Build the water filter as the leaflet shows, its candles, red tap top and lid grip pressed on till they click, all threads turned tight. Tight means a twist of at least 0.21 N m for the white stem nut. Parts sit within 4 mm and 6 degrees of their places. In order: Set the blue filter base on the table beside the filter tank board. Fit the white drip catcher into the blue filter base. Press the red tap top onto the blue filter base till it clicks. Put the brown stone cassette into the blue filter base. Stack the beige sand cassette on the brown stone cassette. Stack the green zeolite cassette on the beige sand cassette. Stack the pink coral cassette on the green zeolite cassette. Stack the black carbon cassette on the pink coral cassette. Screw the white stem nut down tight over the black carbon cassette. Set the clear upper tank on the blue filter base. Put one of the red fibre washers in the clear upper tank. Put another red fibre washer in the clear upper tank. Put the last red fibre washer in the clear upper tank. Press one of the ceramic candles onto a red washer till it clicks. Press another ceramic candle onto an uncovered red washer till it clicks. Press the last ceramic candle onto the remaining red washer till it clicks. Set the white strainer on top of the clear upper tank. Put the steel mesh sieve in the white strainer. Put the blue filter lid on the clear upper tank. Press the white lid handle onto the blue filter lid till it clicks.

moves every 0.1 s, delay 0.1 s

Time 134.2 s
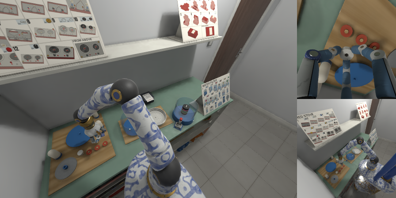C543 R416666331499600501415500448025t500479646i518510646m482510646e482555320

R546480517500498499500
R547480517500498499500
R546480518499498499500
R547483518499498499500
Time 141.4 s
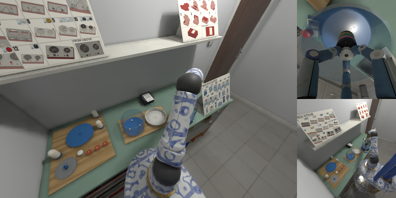C543 R581652393500600500579500561025t500480645i518509646m482510646e539556330

R500501500500554500500
R501501500500554500500
R500500499500554500500
R500500499500554500500
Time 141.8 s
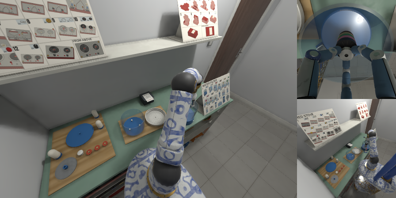C543 R581652393500600500596500472025t500480646i517510646m482510646e534558334

R500500499500554500500
R500500499500554500500
R500500499501554500500
R500500500501555500500t500510495i487496494m514491493
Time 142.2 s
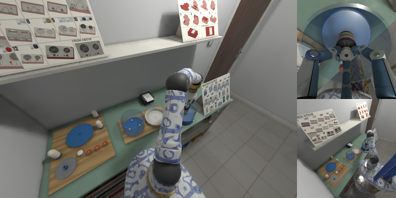C543 R581652393500600500553500415025t500479646i517510646m482510646e530560336

R499500500500554500500t500504498i495499498m505497498
R499500500500546500500t500499500i501500500m500501500
R500500500500507500500t500499500i501501500m499501500
R500500500500467500500t500498500i501502500m498500500
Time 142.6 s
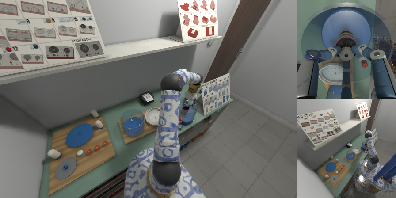C543 R581652393500600500476500403027t500478646i519509646m481511646e526562339

R500500500500449500500t500498500i501502500m498501500
R500500499500446500500t500494500i506503500m495503500
R500500500500446500500i507504500m494505500
R500500500500446500500t500495500m495504500
